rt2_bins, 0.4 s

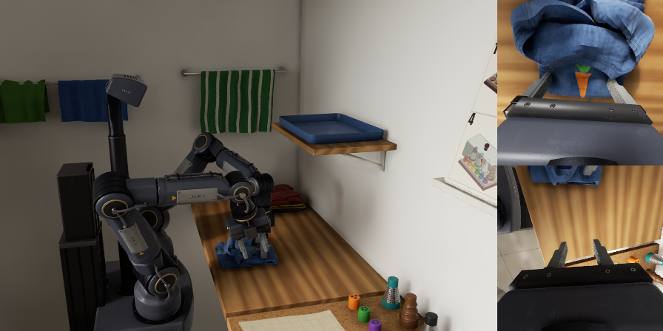R 342 -272 136, 26 21 -94, 97 -5 25, 50. L 415 -47 32, 0 0 -100, 7 100 0, 109. Base. Camera 62 -1448 729, 21 94 -27, 98 -22 -1

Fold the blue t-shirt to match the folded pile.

0 128 128 128 128 128 128 138 128 128 125 128 128 128 2 128 128 128
